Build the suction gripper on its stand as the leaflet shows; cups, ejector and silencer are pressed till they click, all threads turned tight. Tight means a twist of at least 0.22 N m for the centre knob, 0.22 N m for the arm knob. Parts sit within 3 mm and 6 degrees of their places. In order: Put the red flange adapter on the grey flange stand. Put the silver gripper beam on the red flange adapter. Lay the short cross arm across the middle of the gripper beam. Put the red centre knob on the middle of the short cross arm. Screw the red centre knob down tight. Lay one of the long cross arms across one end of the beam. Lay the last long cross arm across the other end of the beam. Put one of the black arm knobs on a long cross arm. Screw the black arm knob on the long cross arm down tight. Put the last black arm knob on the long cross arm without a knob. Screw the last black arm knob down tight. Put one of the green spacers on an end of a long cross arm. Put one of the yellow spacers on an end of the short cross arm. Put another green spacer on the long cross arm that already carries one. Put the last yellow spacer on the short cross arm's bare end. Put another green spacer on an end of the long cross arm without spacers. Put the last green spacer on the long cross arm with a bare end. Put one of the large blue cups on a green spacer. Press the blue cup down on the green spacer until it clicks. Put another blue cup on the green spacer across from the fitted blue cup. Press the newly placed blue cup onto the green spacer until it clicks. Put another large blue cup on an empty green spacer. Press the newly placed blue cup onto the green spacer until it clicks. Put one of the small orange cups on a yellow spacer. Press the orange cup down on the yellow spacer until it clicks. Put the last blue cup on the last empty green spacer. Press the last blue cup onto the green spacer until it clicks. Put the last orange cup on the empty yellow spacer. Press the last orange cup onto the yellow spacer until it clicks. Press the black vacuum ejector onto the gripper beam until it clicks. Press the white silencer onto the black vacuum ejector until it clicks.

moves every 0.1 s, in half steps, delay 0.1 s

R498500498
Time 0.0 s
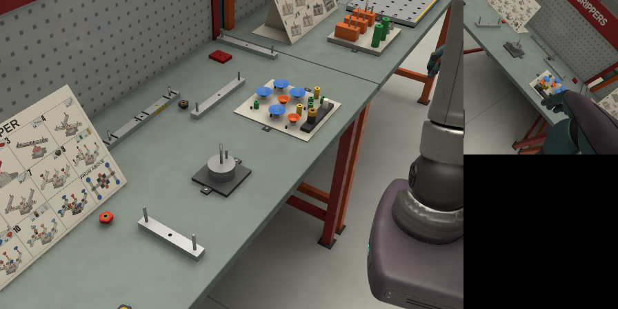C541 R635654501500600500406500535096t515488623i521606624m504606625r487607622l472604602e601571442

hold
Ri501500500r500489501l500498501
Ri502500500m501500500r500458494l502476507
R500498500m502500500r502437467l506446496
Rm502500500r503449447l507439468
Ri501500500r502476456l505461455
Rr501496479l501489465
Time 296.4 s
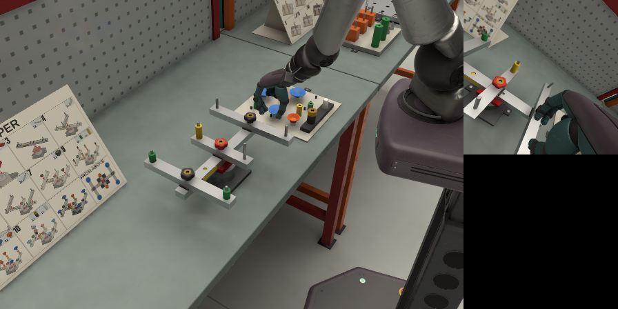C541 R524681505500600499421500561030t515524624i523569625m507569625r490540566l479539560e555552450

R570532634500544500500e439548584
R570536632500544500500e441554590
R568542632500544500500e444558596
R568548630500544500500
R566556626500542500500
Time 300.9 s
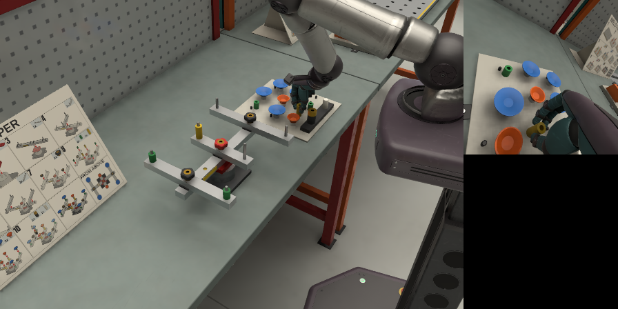C541 R551717559500600500471500596010t515534624i524559625m506558625r491541557l479540552e528596493

Rt501510497r499501499l500501499
Rr500502499
Rt501511497
hold
hold
R500470496500498500500
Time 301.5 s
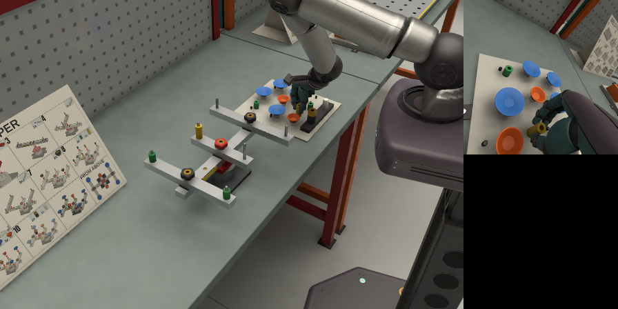C541 R551717558500600500471500596010t515534624i524559625m506558625r490543556l478541551e528596493

R497442490500494500500
R484418469500482500500
R472414444500470500500
R460420425500458500500e523414438
R455428414500452500500e523422434
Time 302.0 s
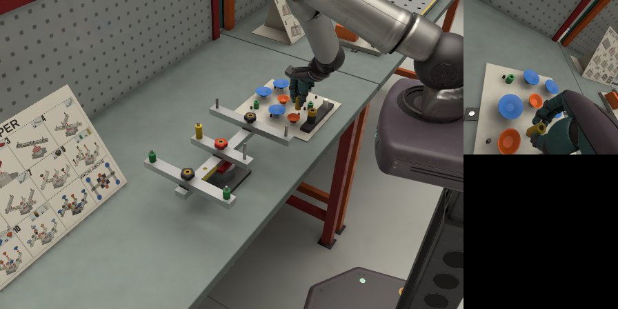C541 R549707555500600500463500593010t515534624i524559625m506558625r490543556l478541551e531585489

R453436410500450500500e525430434
R453442410498450500500e531432436
R453448410498450500500
R451450410498448500500
R451452410500448502500
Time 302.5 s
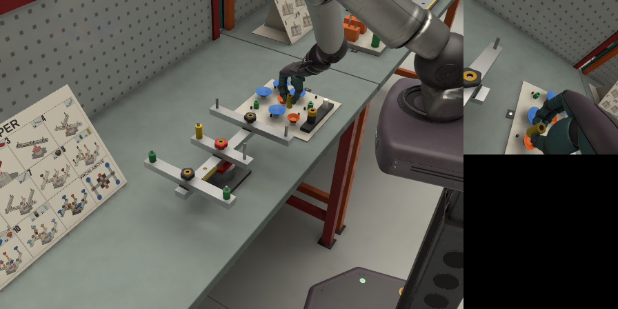C541 R539694538500600500435500576010t515534624i524559625m506558625r490543556l478541551e536570476

R451454410500448502500
R453456410500450502500
R453456410498450500500e552446456
R453458410498450500500e553450458
R453460410498448500500
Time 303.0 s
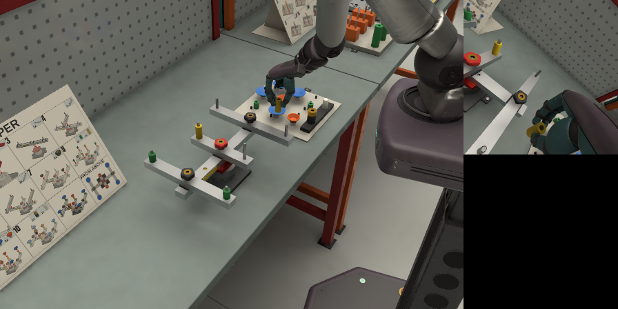C541 R529685520500600500413500549010t515534624i524559625m506558625r490543556l478541551e545559466

R451462410500448500500
R451464412500448500500
R451466412500450500500
R453468410500450502500
R453472410498450502500e534480481
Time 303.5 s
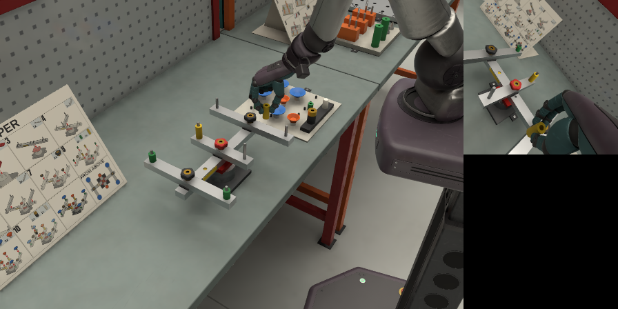C541 R520679504500600500402500520010t515534624i524559625m506558625r490543556l478541551e556550459

R453476410498450502500e526486480
R453482412498450500500e514494481
R454492416500452500500
R465512433500462500500
R478532454500472500500
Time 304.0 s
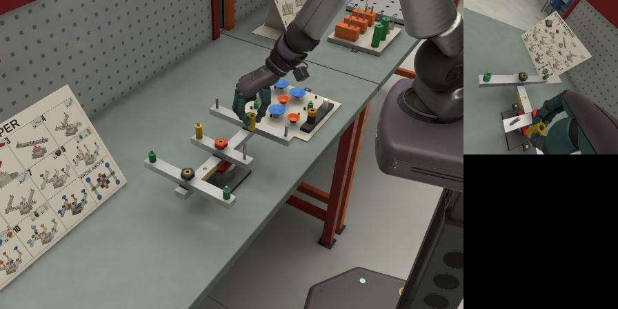C541 R510674486500600500401500486010t515534624i524559625m506558625r490543556l478541551e561547455

R488532475
hold
hold
hold
hold
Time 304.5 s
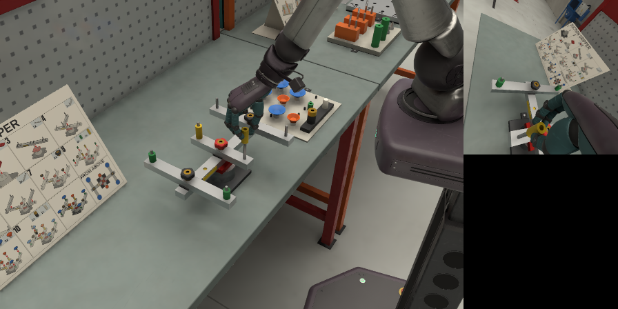C541 R506679479500600500404500471010t515534624i524559625m506558625r490543556l478541551e556551454

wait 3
R504498502
hold
hold
R504504502
R504508502
R504514500
R504514500
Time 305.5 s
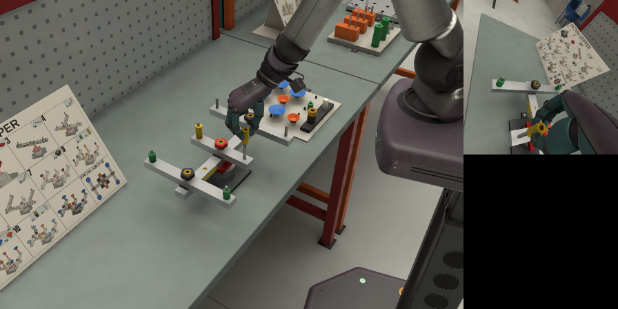C541 R506679479500600500404500471010t515534624i524559625m506558625r490543556l478541551e555551454

hold
hold
Rt500511497i499493498m500496499
hold
hold
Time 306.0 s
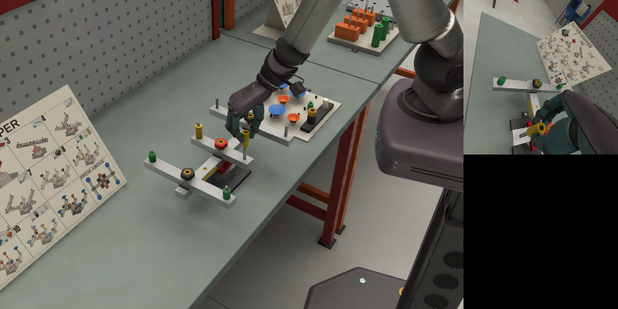C541 R506681479500600500404500471010t515534624i524559625m506558625r490543556l478541551e553553454

R502524502
R502548502
R502566502
R504564500t500508497i499495498m500496498
R504546500500500502500t500503499i500498499m500499499
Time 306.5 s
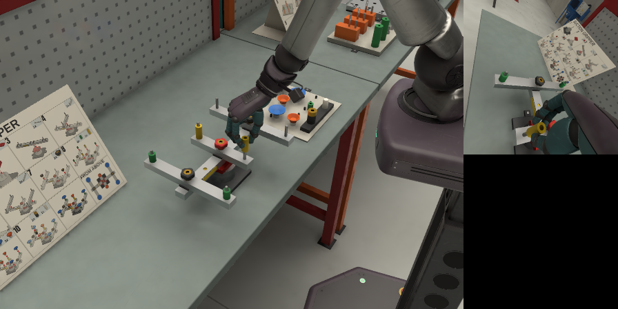C541 R506687479500600500404500471009t514534624i524559625m507558625r490543556l478541551e548557454

Rt500499500i500501500m500501500
Rt500497500i500503500m500503500
Rt500495500i500505500m500505500
Rt501492500i500509500m500510500r500498504l500499504
Rt501494500l500499503
